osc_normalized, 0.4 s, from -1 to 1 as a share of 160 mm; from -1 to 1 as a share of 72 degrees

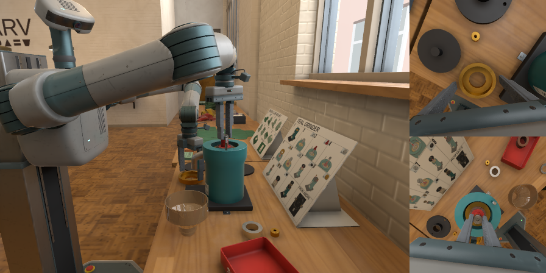R 571 8 247, 0 0 -100, -81 -58 0, 26. L 437 184 35, 0 0 -100, 63 -78 0, 126. Base. Camera 508 -823 449, -1 97 -24, 100 0 -2

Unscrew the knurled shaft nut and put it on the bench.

[0.000, 0.001, 0.002, -0.002, 0.007, 0.661, 0.74, 0.000, 0.008, 0.522, -0.002, -0.001, -0.163, -0.97, 0.000, 0.000, 0.000]
